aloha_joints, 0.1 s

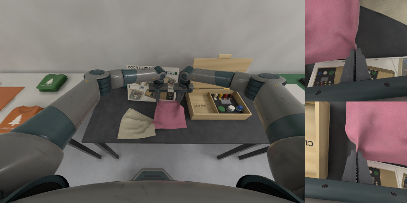R joints 75 32 -97 81 -101 73 -128, 666 -211 100, 0 0 -100, 0 100 0, 3. L joints 74 4 -97 64 -101 76 -118, 666 -39 99, 0 0 -100, 0 100 0, 2. Torso joints 854. Base. Head 0 52. Camera 134 -2 771, 61 0 -79, 0 -100 0
[1.296, 0.065, -1.692, 1.118, -1.765, 1.331, -2.053, 0.02, 1.304, 0.561, -1.692, 1.419, -1.767, 1.280, -2.236, 0.02, 0.854, 0.000, 0.000, 0.000, 0.000, 0.906]

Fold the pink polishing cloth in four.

[1.294, 0.061, -1.693, 1.102, -1.768, 1.324, -2.063, 0.00, 1.303, 0.556, -1.692, 1.407, -1.771, 1.275, -2.242, 0.04, 0.854, 0.000, 0.000, 0.000, 0.000, 0.906]
